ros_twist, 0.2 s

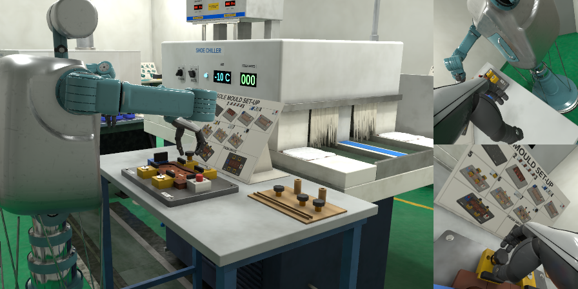R 479 -39 85, 0 0 -100, 95 -31 0, 38, tips 14 21 124, 24 74 126, 6 74 125. L 315 321 153, 0 0 -100, 18 98 0, 64, tips 15 -7 124, 21 -87 126, 4 -86 125. Base. Camera -230 -1279 442, 54 81 -23, 83 -55 1

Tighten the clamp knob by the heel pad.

right_twist: {linear: {x: 0.004, y: -0.002, z: 0.000}, angular: {x: 0.00, y: 0.00, z: 1.88}}
right_gripper: {position: 0.039}
right_thumb: {thumb_x: 0.000, thumb_y: 0.000, thumb_z: 0.000}
right_index: {index_x: 0.000, index_y: 0.000, index_z: 0.000}
right_middle: {middle_x: 0.000, middle_y: 0.000, middle_z: 0.000}
left_twist: {linear: {x: 0.000, y: 0.000, z: 0.000}, angular: {x: 0.00, y: 0.00, z: 0.00}}
left_gripper: {position: 0.065}
left_thumb: {thumb_x: 0.000, thumb_y: 0.000, thumb_z: 0.000}
left_index: {index_x: 0.000, index_y: 0.000, index_z: 0.000}
left_middle: {middle_x: 0.000, middle_y: 0.000, middle_z: 0.000}
cmd_vel: {linear: {x: 0.000, y: 0.000}, angular: {z: 0.00}}
